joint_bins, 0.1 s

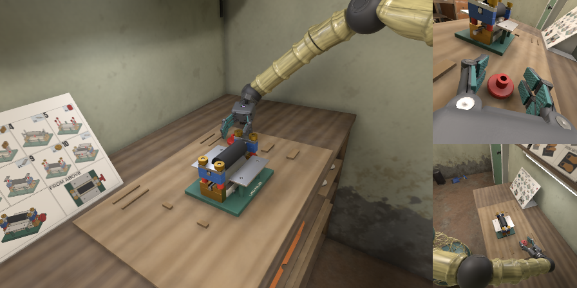R joints 105 43 14 59 31 -88 46, 813 -469 48, -1 94 -34, 100 1 -1, 72. Torso joints 609. Base. Camera 519 302 464, 38 -79 -48, -91 -40 -5

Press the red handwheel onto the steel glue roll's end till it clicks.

127 128 128 127 128 128 128 163 128 128 128 128
